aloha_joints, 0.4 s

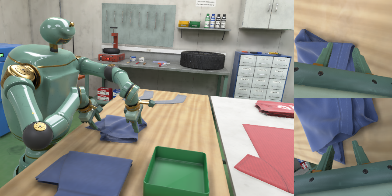R joints 69 41 -74 144 79 -88 126, 352 -33 68, 19 54 -82, -1 -84 -55, 44. L joints 103 -21 -99 41 124 -127 101, 569 -49 89, 12 40 -91, -6 -91 -41, 47. Torso joints 231. Base. Camera 794 -1039 525, -18 94 -28, 98 20 5
[1.794, -0.358, -1.723, 0.720, 2.166, -2.220, 1.755, 0.43, 1.200, 0.718, -1.293, 2.509, 1.386, -1.536, 2.199, 0.40, 0.231, 0.000, 0.000, 0.000]

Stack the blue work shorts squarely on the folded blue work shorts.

[1.870, -0.237, -1.642, 0.816, 2.290, -2.269, 1.751, 0.45, 1.535, 0.571, -1.323, 2.444, 1.811, -1.731, 2.456, 0.43, 0.231, 0.000, 0.000, 0.000]
